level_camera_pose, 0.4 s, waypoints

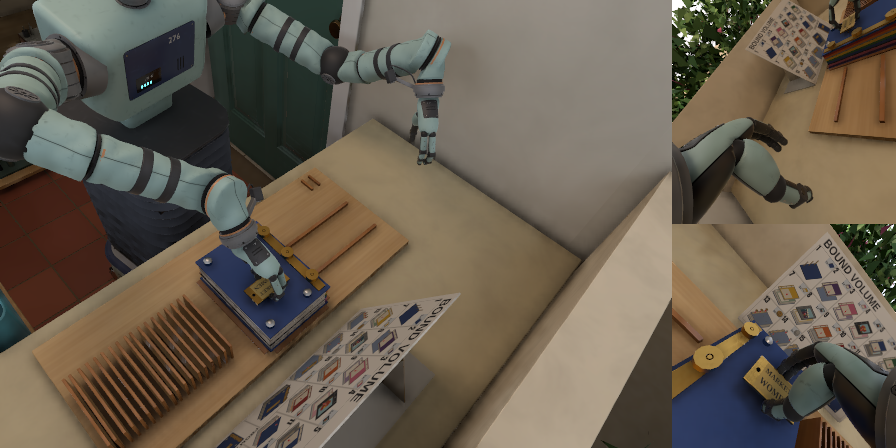R -50 757 445, 1 100 0, 72 -1 -69, 35, tips 13 15 105, 20 62 105, 6 63 105. L 255 691 774, 0 100 0, -19 0 98, 60, tips 13 -3 104, 18 -76 105, 4 -76 105. Base. Camera 858, 8 78 62, 99 -10 0
R488689361501600500572499431035t500500500i500500500m500500500 L564673443500600500481500598060t500500500i500500500m500500500 B500500500

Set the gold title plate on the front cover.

R488690362501600499572499431020t501516497i499491499m500492498 L564673444500600500481500598060t500499500
